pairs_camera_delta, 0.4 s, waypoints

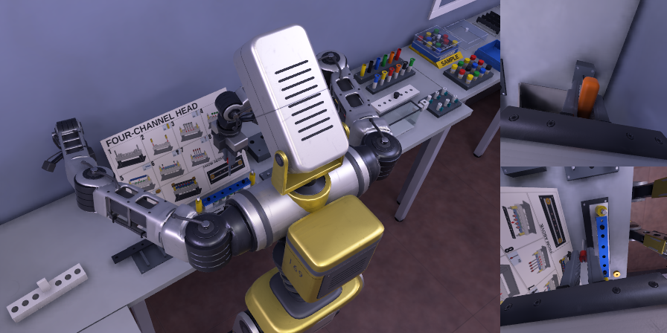R -61 -22 1360, -3 65 76, 62 61 -49, 12. L -492 44 1385, -6 66 75, -56 -64 52, 15. Base. Camera 1216, 3 -65 -76

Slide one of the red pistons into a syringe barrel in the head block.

R: position x=-39 y=+50 z=-60 rotation rx=-0.3 ry=+2.4 rz=+3.3 grip=-12 | L: position x=+0 y=+0 z=+0 grip=-15 | base forward=+0 left=+0 turn_left=+0.0
